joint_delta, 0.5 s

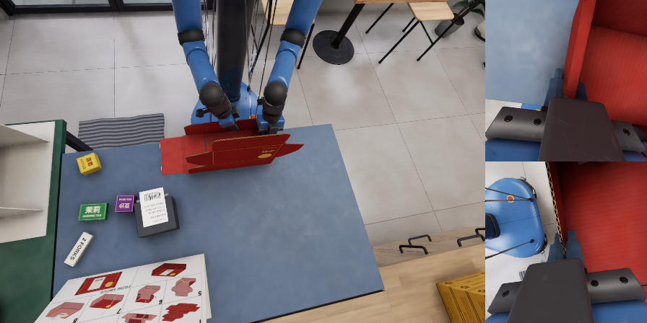R joints -6 -3 112 22 -103 -77, 422 -96 38, 6 38 -92, 100 -3 5, 7. L joints -29 6 101 -10 -88 27, 499 24 26, 36 -1 -93, -3 -100 0, 13. Torso joints 692. Base. Camera 821 -233 843, -29 17 -94, 19 98 11

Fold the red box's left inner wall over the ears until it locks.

R500499491501501494537 L500500498499503500490 B500500500
